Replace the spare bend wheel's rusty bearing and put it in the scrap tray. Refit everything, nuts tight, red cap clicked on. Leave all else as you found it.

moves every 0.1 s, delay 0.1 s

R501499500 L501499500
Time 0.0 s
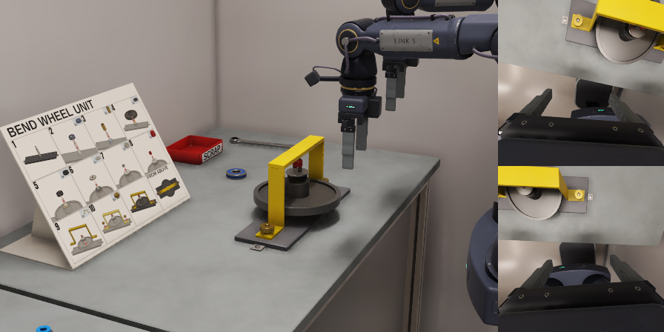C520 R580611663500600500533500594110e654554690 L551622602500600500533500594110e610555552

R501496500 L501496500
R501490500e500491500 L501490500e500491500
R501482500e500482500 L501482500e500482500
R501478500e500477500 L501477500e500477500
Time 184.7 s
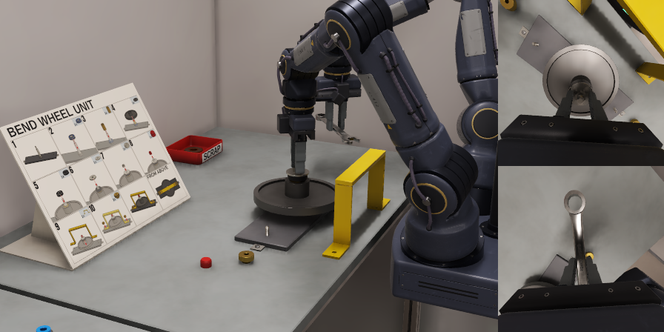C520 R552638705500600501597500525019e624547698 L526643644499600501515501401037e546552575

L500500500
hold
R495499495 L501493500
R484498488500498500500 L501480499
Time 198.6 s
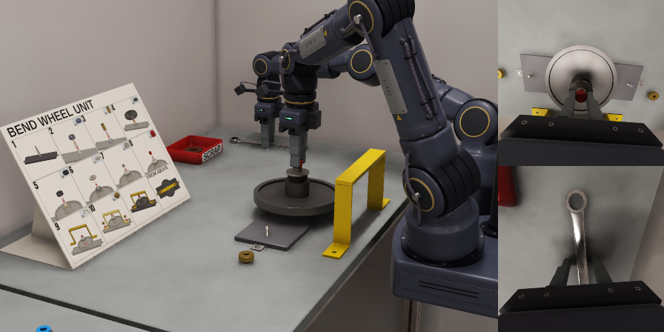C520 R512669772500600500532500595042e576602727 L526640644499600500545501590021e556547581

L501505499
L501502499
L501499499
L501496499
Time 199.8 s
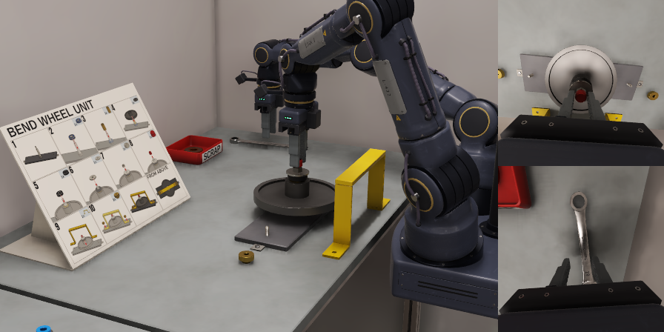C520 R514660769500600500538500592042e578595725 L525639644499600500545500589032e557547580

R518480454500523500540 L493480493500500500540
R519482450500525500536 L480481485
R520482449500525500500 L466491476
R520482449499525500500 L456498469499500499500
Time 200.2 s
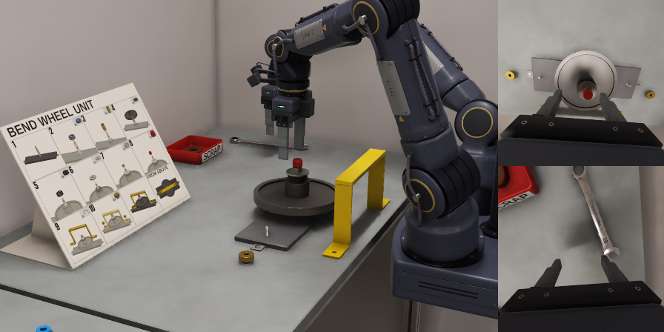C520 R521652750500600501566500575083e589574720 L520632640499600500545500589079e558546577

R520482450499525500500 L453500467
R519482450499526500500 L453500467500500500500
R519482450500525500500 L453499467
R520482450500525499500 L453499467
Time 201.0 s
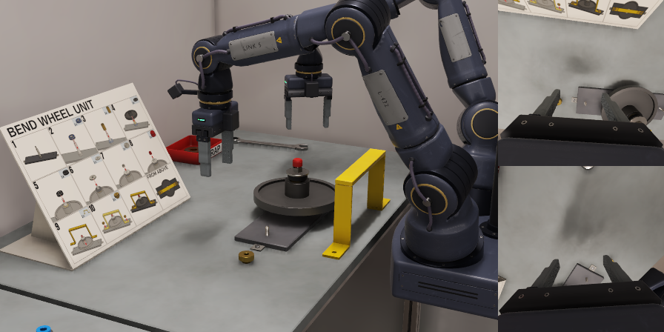C520 R535638710500600500599500516083e608551700 L483632616500600500545500589079e546552575

R520482451500525500500 L494499495
R520482450499525500500 L500499500500500500500
R519483452499525500500
R516485460500521499500
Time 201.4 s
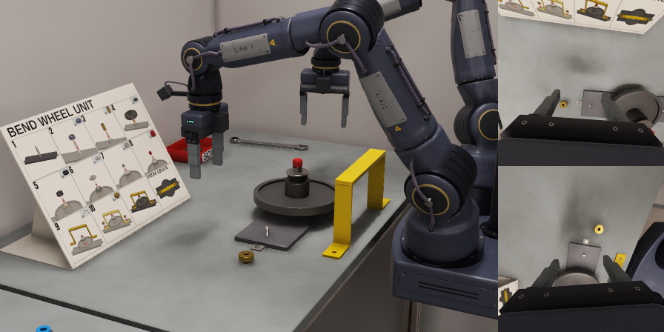C520 R544630687499600500597501475083e618546693 L478632613500600500545500589079e544553575

R513488468500517499500
R508493481499510500500 L502499500
R504497493
hold
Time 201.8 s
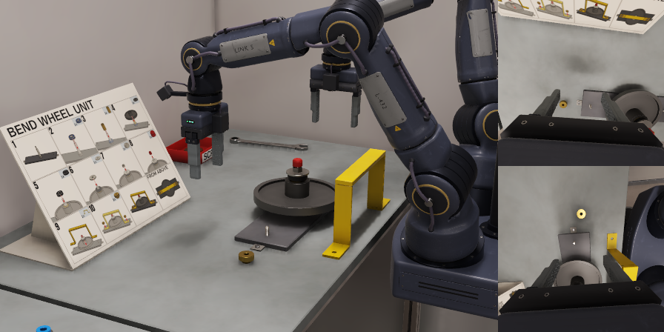C520 R549626675500600500589500455083e622544690 L478632613500600500545500589079e544553575

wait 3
R501500500
hold
L501499501
hold
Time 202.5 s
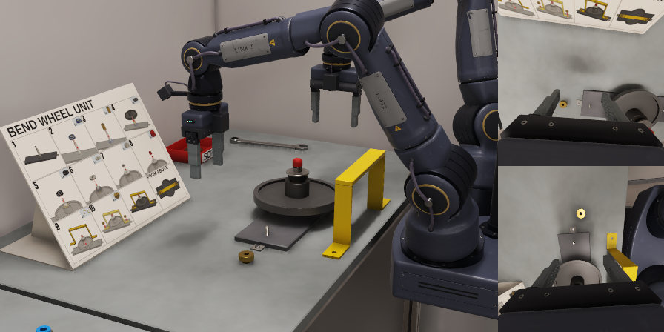C520 R549626676500600500590500456083e622544690 L478632613500600500545500589079e544553575

hold
hold
B498501500
B490507500
R501499500 L502499499 B477516500
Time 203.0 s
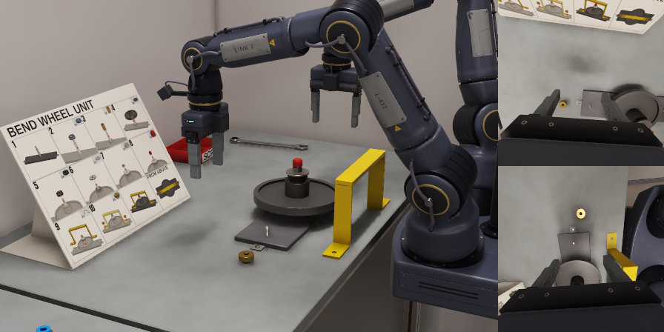C520 R549626675500600500590500456083e623544690 L478632613500600500545500589079e544553575

B465524500
B457530501
B455531501
B457530501
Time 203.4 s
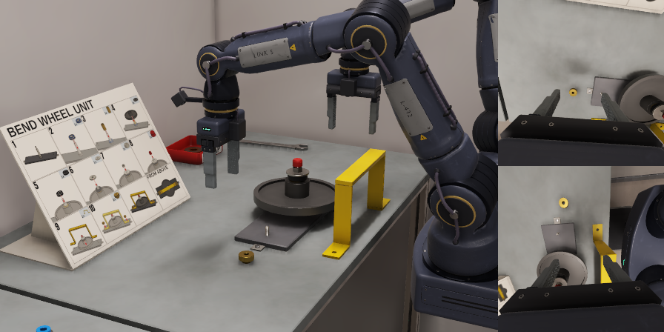C520 R557626661500600500590500456083e631544676 L486632598500600500545500589079e552553561

B463525500
B476517500
B489507500
R500501503
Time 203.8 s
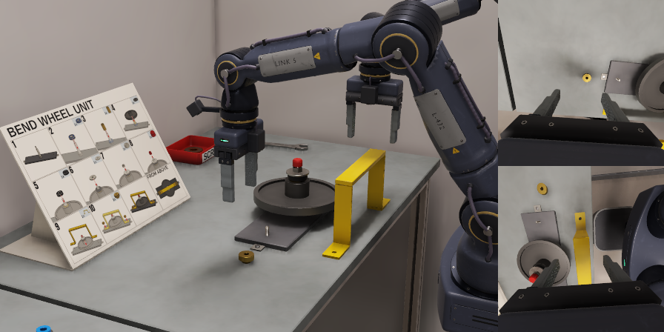C520 R565626644500600500590500456083e639544660 L495632581500600500545500589079e560554545

hold
hold
hold
hold
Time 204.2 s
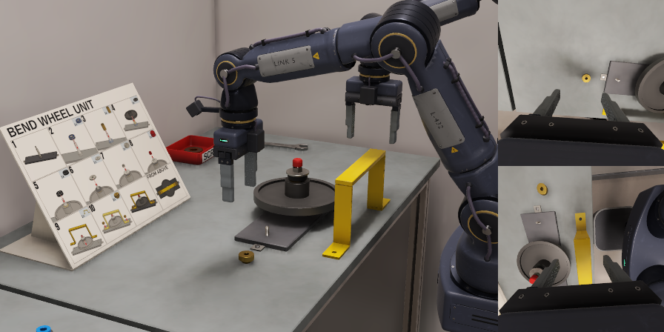C520 R565626645500600500590500456083e639544659 L495632582500600500545500589079e561553544

hold
hold
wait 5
R496500488 L502508501499484496500
R490502475500500500488 L503516503498467492500
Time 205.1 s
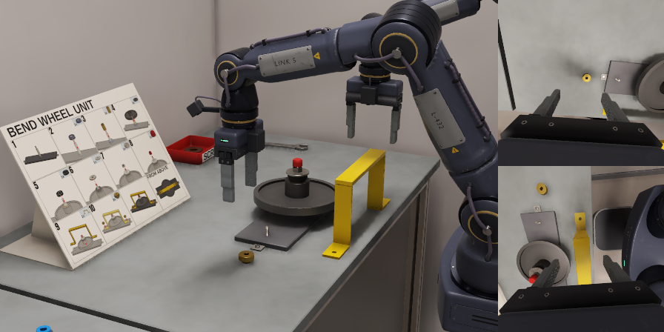C520 R565626645500600500590500456083e639544659 L495632582500600500545500589079e561553544

R485504465 L502522504498458489500
R484507463 L503523504499455489487
R489515472500501500500 L504523503501454489500
R495524485 L504522504503454489500
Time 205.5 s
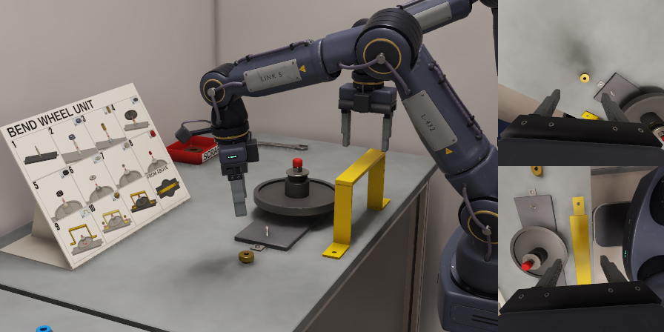C520 R560628632500600500590500456071e631545655 L496641583514599501491500600079e554558550

R499523495 L503523505506453489500
R501517499500500501460 L503523505507453491500
R502508500500500501460 L504522504509454492500
R502502500500500500468 L504521504510455494500
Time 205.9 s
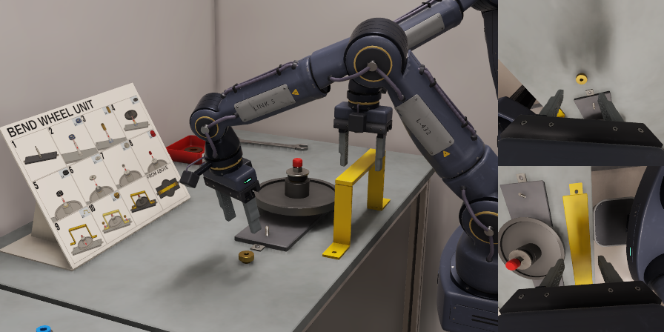C520 R558637628500600500589500455057e625546652 L496651585522595521430500572066e551561550

L503520503510458496500
L502517503509464497500
L502510502505478499500
L501502501502493500500
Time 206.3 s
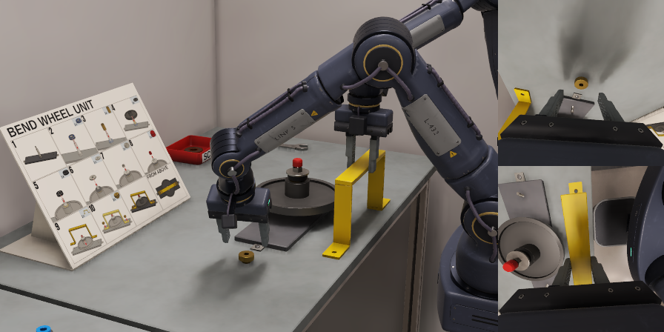C520 R558637628500600500589500455035e625546652 L497660587509589545402500518066e552559544

hold
hold
hold
R501485501 L502508500
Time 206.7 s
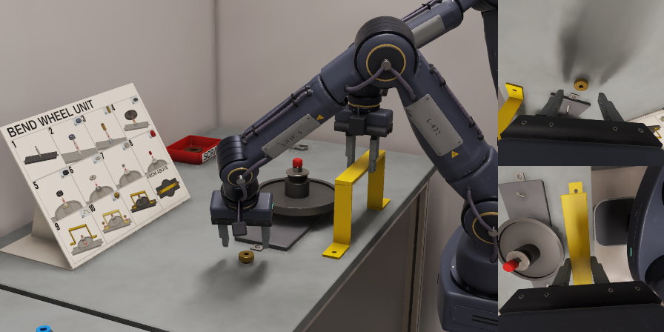C520 R558637628500600500589500455035e625546652 L497660587506588547401500512066e553559543

R499470501 L503516500
R492457504 L503517500
R484454508 L501511500499500501460
R472461514 L501506500499500501460
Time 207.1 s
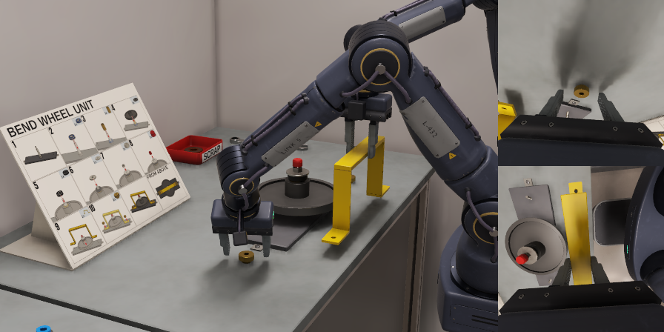C520 R556627629500600500589500455035e627545653 L498666587506588547401500512066e550561544

R462474519 L501501500500500500460
R455487523 L501499500500500500462
R454497524
R457509523
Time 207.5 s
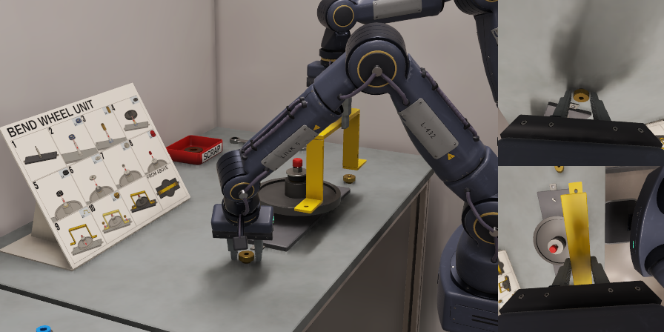C520 R544616635501600500589499455035e618548651 L498667587506588546401500512036e550562544

R463519519
R478526512
R492525505
R499516502
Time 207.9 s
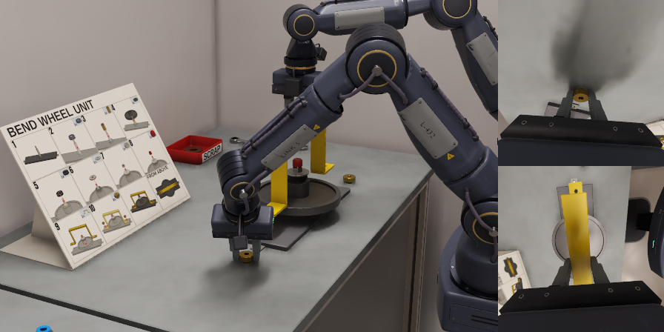C520 R526623644501600500589499455035e604556651 L498667587505589546401500512029e550561544

hold
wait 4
R502498500
hold
R502498500
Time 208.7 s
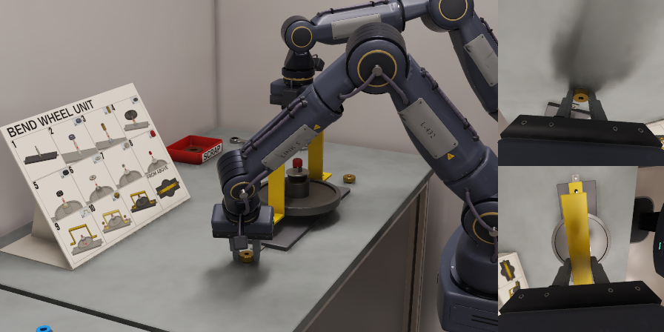C520 R525627644500600500589500455035e603557652 L498667587505589546401500512029e550561544

hold
R502498500
R502499500
R502502500
R501505500500501501500
R501507501
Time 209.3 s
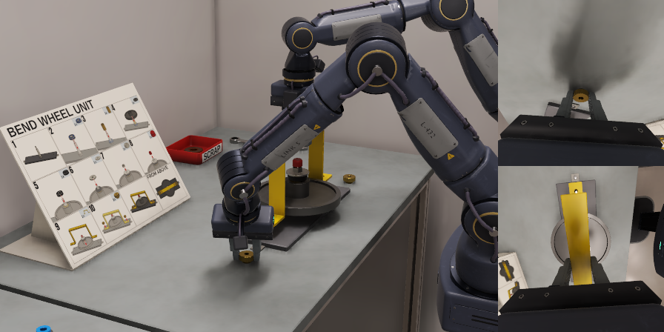C520 R525628644500600500589500455035e603557652 L498667587505589546401500512029e550561544

R502507501500500500500
R502507501
R501507500
R501507500
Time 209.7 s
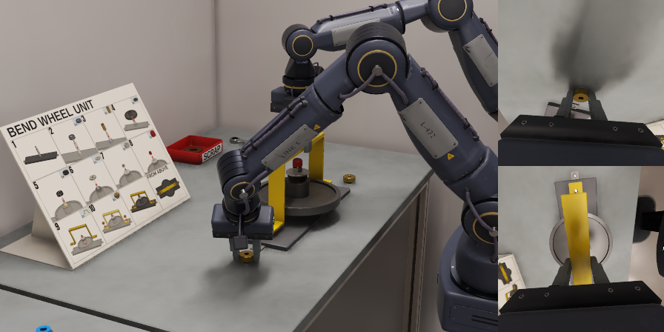C520 R526632644500600500589500454035e602557652 L498667587505589546401500512029e550561544

R502506500
R502503500
hold
hold
R501501500500500500522
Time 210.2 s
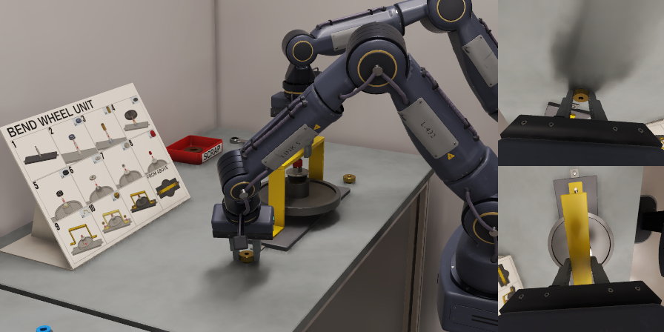C520 R526634644500600500589500454035e602557652 L498667587505589546401500512029e550561544

hold
hold
hold
hold
R502499501
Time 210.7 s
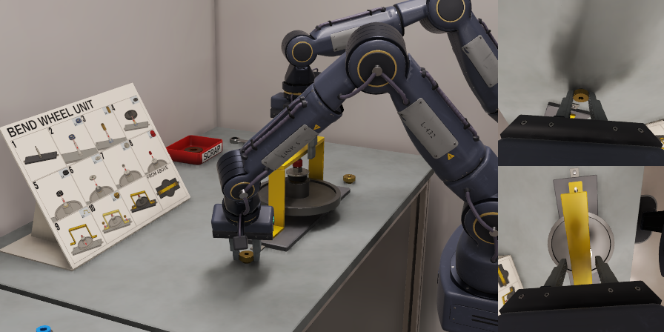C520 R525635644500600500589500454054e602558652 L498667587505589546401500512029e550561544

R502492501
R503481503
R508476509498498501508
R516482520495496503500
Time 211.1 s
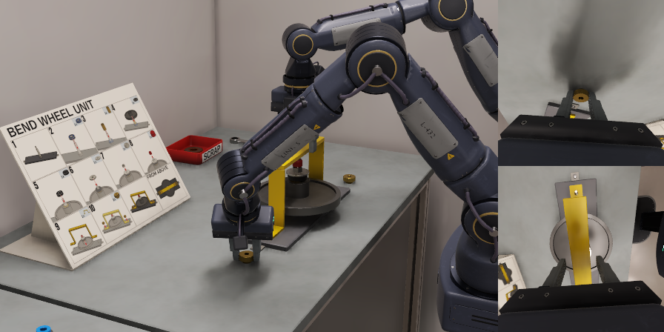C520 R526630645500600500589500455057e603557652 L498667587505589546401500512029e550561544

R523489532492494504500
R527495538490493504500
R529498541489492504500
R530499540489492504500
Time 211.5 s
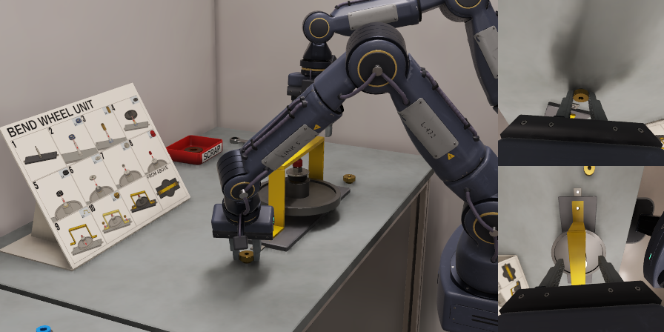C520 R534626656495599490592501462065e614553661 L498667587505589546401500512029e550561544

R530499541489492503500
R529500541490492503500
R529501541490492503500
R530502541489492502500
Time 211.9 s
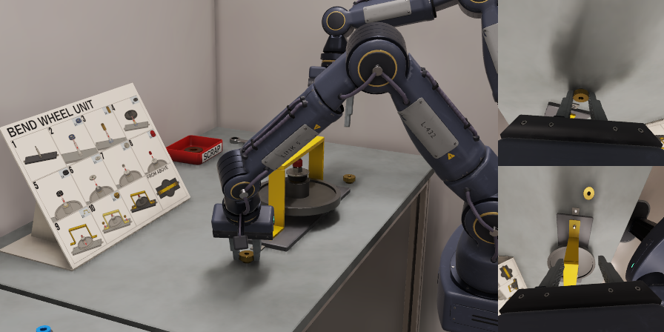C520 R547626676492596472597501474065e625552672 L498667587505589546401500512029e550561544

R528508538489492502500e507510523
R526518536490493501500
R521530528492494501500
R514540519495496501500
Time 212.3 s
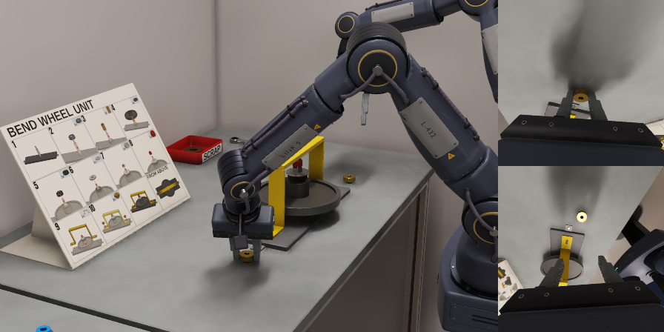C520 R559632692493590457599500485065e629555681 L498667587505589546401500512029e550561544

R509547511498498500500
R505551504
R502546500500500500500
R501536499
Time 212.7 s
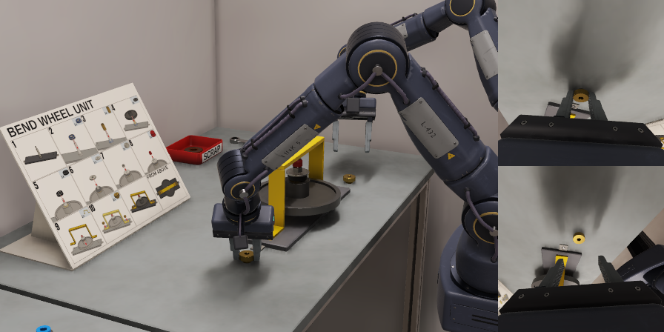C520 R562652696494588453599500488065e625561688 L498667587505589546401500512029e550561544

R501522500
R501510500
hold
hold
